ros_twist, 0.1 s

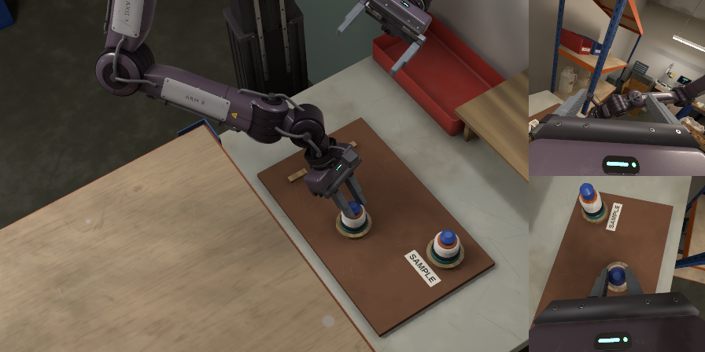R 437 -33 88, 45 25 -86, 47 -88 -1, 29. L 316 58 378, 48 -88 -7, -82 -47 31, 110. Base. Camera 1231 -412 1429, -57 15 -81, 38 92 -10

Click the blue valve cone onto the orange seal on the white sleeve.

right_twist: {linear: {x: -0.002, y: 0.007, z: 0.012}, angular: {x: 0.00, y: 0.00, z: 0.00}}
right_gripper: {position: 0.000}
left_twist: {linear: {x: 0.000, y: 0.000, z: 0.000}, angular: {x: 0.00, y: 0.00, z: 0.00}}
left_gripper: {position: 0.110}
cmd_vel: {linear: {x: 0.000, y: 0.000}, angular: {z: 0.00}}
